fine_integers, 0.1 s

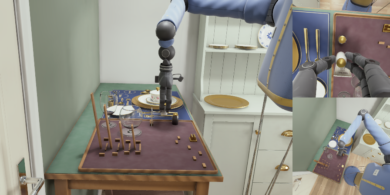R 580 -144 94, 0 0 -100, -19 98 0, 22, tips 0 -26 176, 15 20 178, -15 18 178. Base. Camera 474 1110 510, 15 -95 -28, -99 -16 3
57967,-14402,9418,2950,-31237,36,2200,0,-2595,17649,1517,1954,17775,-1517,1757,17812,0,0,0

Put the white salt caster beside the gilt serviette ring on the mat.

58140,-14427,10470,3358,-31184,18,726,0,-1796,17413,1517,1432,17622,-1517,1250,17653,4,-3,-4
